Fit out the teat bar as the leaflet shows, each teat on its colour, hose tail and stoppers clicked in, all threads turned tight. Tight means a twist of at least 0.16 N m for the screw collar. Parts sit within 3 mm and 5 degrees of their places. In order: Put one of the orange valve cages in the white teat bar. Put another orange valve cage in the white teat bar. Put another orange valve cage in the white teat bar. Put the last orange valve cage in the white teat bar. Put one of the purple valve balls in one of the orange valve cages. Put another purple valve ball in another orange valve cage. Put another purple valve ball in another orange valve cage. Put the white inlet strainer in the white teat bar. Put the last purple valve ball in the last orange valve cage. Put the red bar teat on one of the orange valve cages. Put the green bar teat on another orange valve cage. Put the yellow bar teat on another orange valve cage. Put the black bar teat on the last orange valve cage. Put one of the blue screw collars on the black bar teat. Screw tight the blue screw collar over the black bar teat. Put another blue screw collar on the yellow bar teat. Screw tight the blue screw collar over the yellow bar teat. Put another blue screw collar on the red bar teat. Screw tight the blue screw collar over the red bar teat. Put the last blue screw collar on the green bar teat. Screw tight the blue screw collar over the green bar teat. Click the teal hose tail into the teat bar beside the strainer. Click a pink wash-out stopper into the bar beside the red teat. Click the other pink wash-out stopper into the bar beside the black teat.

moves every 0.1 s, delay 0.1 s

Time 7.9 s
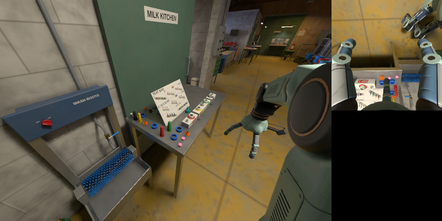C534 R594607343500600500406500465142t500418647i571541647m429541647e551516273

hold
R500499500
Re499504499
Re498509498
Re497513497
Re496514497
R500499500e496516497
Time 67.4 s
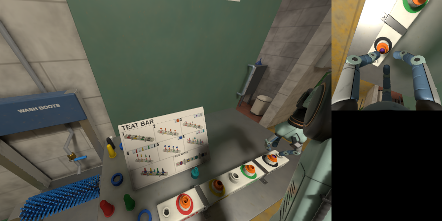C534 R622606338500600500464500593035t500475647i522513647m478513646e563519279

R468490541500512500500
R466496543500513500500
R465498543500513500500
R466499542501512500500
R464500542501513501500
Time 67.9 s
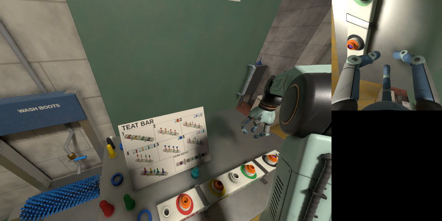C534 R605603359501600499484501599035t500475647i522513647m478513646e560522286

R463501542501513501500
R463501541501514500500
R462501539501514500500
R461501537501513501500
R459502536501513501500
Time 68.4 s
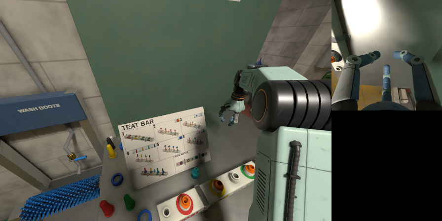C534 R584604380501600500510500600035t500475647i522513647m478513646e557530298

R457504534501514500500
R456505531501514500500
R454506527501513501500
R451507522500513501500
R448509516500514501500
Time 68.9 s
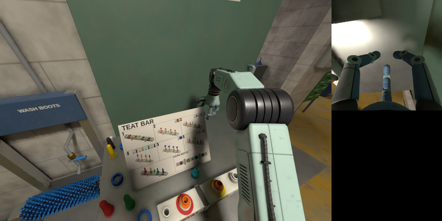C534 R556607396500600499537501593035t500475647i522513647m478513646e551539309

R448511510501513500500
R447513504501512500500
R448513497501512501500
R448515492501512501500
R449516488500511500500
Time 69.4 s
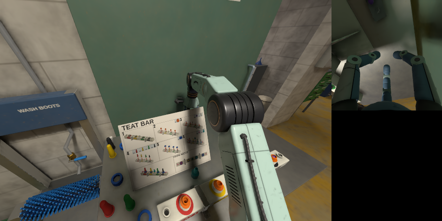C534 R531614396500600500556500583035t500475647i522513647m478513646e540541310

R451518485500510500500
R453520483500509501500
R458522484500508501500
R468523487500506501500
R479522490500504501500
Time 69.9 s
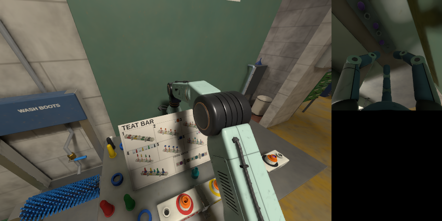C534 R506626388500600500569500573035t500475647i522513647m478513646e531540307

R490517495
R496511498500501500500
hold
hold
hold
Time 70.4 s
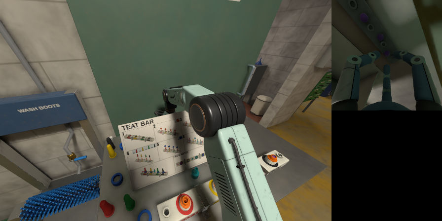C534 R504630387500600500570500571035t500475647i522513647m478513646e529540308

R500506501t500506500i495497500m504498500
R499513501
R499515500t500506500i495497500m504498500
R500514500t500506500i495497500m504497500
R500511500t500506500i495497500m504497500
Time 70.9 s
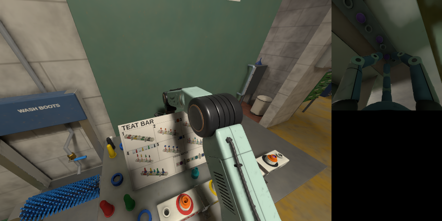C534 R504636387500600500570500571020t500483647i515509647m483510647e529542309

R500507500t500506500i495497500m504497500
Rt500506500i495497500m505498500
R500501500t500506500i495497500m505498500
Rt500503498i495497497m504498498
Ri494497496m505497496
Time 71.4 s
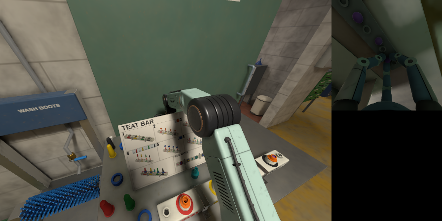C534 R504637387500600500570500571012t500489648i512507648m486508648e528543310

hold
Rm505498497
Ri496499498m505498498
hold
R500499500
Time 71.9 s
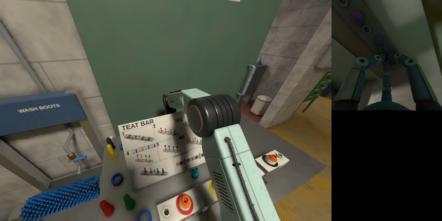C534 R504638387500600500570500572012t500488647i512507647m486508646e528543310

R502491501
R506481502
R518476507500501500500
R532477512500502500500t500501499i498498499
R542482515500503500500t500502501i499499502m500500502
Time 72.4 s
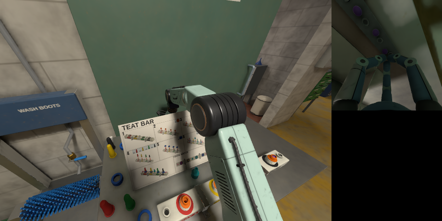C534 R514628391500600500571500570004t500491645i508505645m490506645e532541309

R538488512500503500500m501500502
R520495506t500502501i498499501m502499501
Rt500504500i496497500m504498500
Rt500504500m504497500
R498500499500500500500t500490500i508504500m494503500
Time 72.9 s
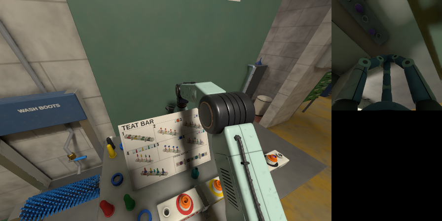C534 R521625393500600500573500569000t500493647i507504648m492505647e536541310

R492500497t500482499i515508499m486508500
R484500495
R475501493m491505500
R471503491
R474507492
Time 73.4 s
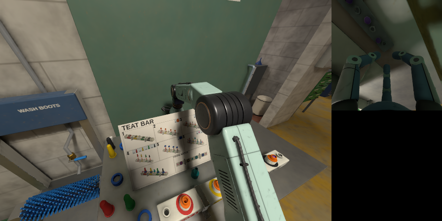C534 R512626390500600500573500569033t500475646i521512647m479512647e532540308

R479510493
R489510496
R495508498
hold
hold
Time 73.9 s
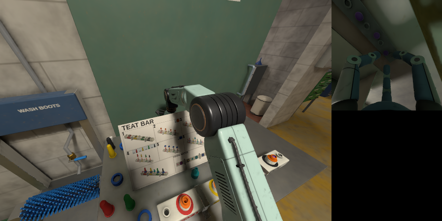C534 R506630388500600500573500569034t500475646i521512647m478513647e530541308

hold
R500506499t500504500i496497500m504498500
R499513498
R498516499t500504500i495497500m504497500
R499514500t500504500i495498500m504497500
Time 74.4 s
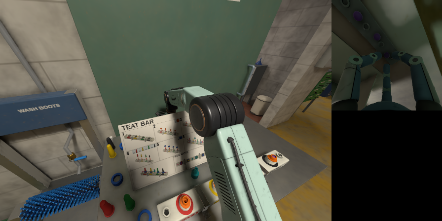C534 R505635387500600500573500569026t500479646i518510647m482511647e529542309

R500511500t500504500i495498500m504497500
R500507500t500504500i495497500m505498500
Rt500504500i495497500m505498500
Rt500504500i495497500m505498500
Rt500504500i495497499m505497499
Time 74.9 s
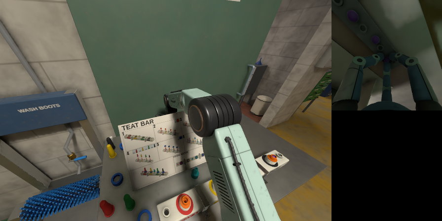C534 R505637388500600500573500569014t500485647i513508648m487508647e529543310

Rt500501499i496498498m503498498
Rt500502498i494496496m505497497
hold
Rt500503499i495497498m504498498
hold
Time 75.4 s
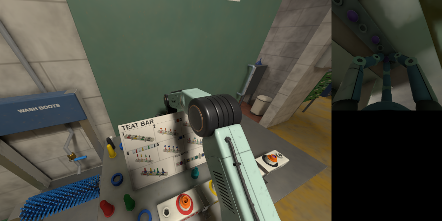C534 R505638387500600500573500569012t500485646i512507647m488507647e529543310

hold
hold
hold
hold
hold
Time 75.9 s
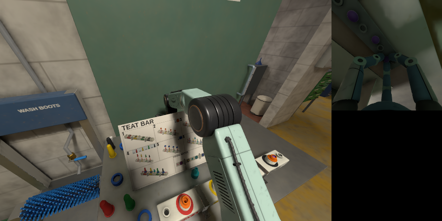C534 R505638387500600500573500569012t500485646i512507647m488507647e529543310

hold
hold
hold
hold
hold
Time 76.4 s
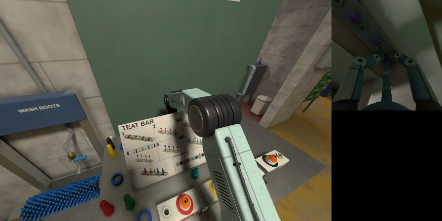C534 R505638387500600500573500569012t500485646i512507647m488507647e529543310

hold
hold
hold
hold
hold
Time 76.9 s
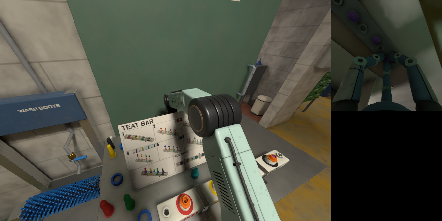C534 R505638387500600500573500569012t500485646i512507647m488507647e529543310

hold
hold
hold
hold
hold
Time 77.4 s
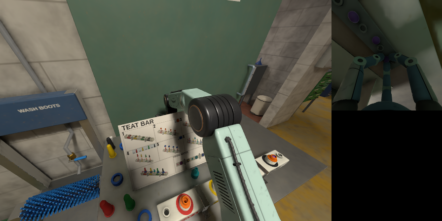C534 R505638387500600500573500569012t500485646i512507647m488507647e529543310

Ri496497498m503497498
hold
hold
hold
hold
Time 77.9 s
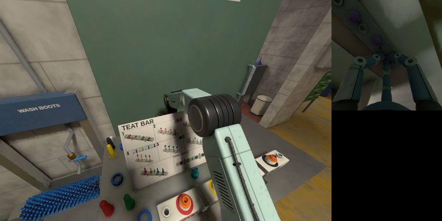C534 R505638387500600500573500569012t500485646i512507647m488506646e529543310

R502491500
R507481502
R521475507500502500500
R535477511500503500500
R545482514500503500500
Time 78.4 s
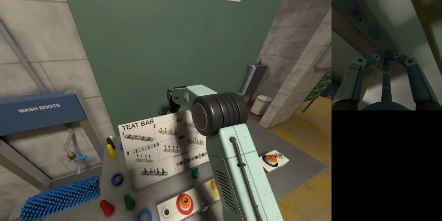C534 R516628391500600500575500567012t500485646i512506647m488506646e533541309

R551486514499503499500
R553489512499504499500
R555490510500504500500
R555490504500503500500
R554489498500503499500
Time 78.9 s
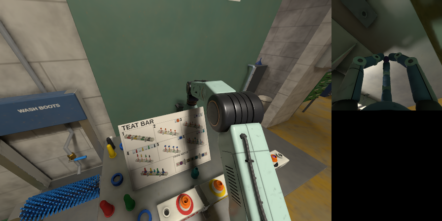C534 R545622396500600499579501562012t500485646i512506647m488506646e544541311

R553488490
R549489481500502500500
R546488471
R540489464
R533491457500499499500
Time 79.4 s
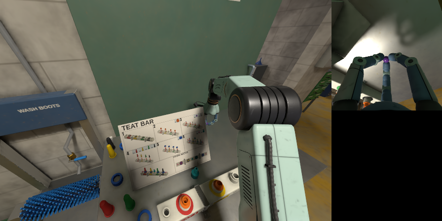C534 R568616384499600500580500560012t500485646i512506647m488506646e552532301

R527493452500498499500
R522494449
R519495448499498500500
R517495446499497500500
R515495447499497499500
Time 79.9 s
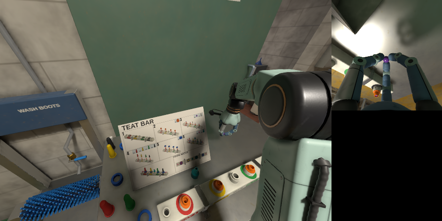C534 R582613354500600501577500563012t500485646i512506647m488506646e551519281

R514494447499497499500
R515493447499497500500
R515493447499497500500
R515495448499497500500t500504498i497498498m504499498
R513499455
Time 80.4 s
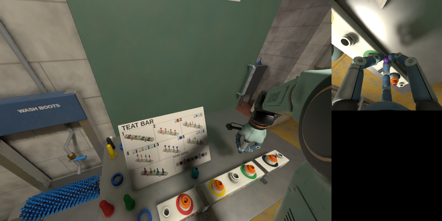C534 R589610328500600501574499567012t500485646i512506647m488507646e544513262

R511503464498498500500
R507507477
R504509488
R502506496
hold
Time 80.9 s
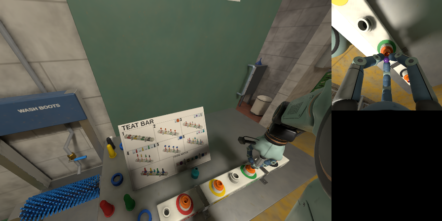C534 R593613317500600500573500569012t500485646i512507647m488507646e541513258

hold
hold
R501504501
R501508501
R501508501
R500505500
